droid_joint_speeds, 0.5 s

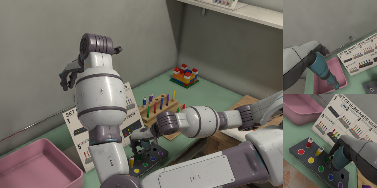R joints 47 16 -61 101 8 -83 55, 623 99 83, -1 -2 -100, 99 12 -2, 8, tips 21 37 153, 24 75 155, 9 56 78. L joints 67 44 -28 104 47 -96 29, 752 316 464, 0 0 -100, -100 0 0, 119, tips 22 14 152, 30 -130 154, 6 -130 154. Torso joints 541. Base. Camera 22 889 1050, 52 -67 -54, -77 -64 6

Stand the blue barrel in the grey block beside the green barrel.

[0.09, 0.03, 0.07, 0.12, 0.12, -0.15, -0.05, 0.76, 0.000, -0.027, 0.000, -0.005, 0.031, 0.000, 0.000, -0.003, 0.024, 0.00, 0.00, 0.00, 0.00, 0.00, 0.00, 0.00, 0.00, 0.000, 0.000, 0.000, 0.000, 0.000, 0.000, 0.000, 0.000, 0.000, 0.001, 0.000, 0.000, 0.000]
